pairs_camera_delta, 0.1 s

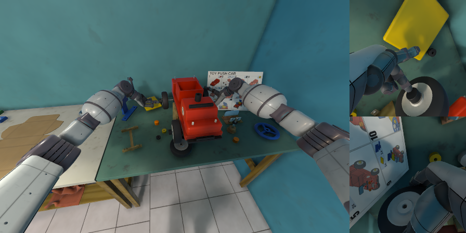R 238 -151 908, -75 -27 60, 4 89 45, 119, tips 21 -16 151, 30 134 152, 6 131 155. L -131 -115 868, 96 2 29, 25 -57 -79, 0, tips 81 -107 104, 24 -72 157, 8 -54 93. Base. Head -9 41. Camera 1413, 0 -75 -66

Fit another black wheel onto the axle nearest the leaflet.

R: position x=-5 y=+1 z=-1 rotation rx=+0.0 ry=+0.1 rz=+0.0 grip=-6 thumb thumb_x=-1 thumb_y=+20 thumb_z=+4 index index_x=-1 index_y=-22 index_z=+6 middle middle_x=+0 middle_y=-12 middle_z=+1 | L: position x=+3 y=+0 z=+1 rotation rx=+0.0 ry=+0.4 rz=+0.3 thumb thumb_x=-47 thumb_y=+56 thumb_z=-7 index index_x=-1 index_y=+0 index_z=-1 middle middle_x=+0 middle_y=-1 middle_z=+0 | base forward=+0 left=+0 turn_left=+0.0 | head pan=-0.1 tilt=-0.1
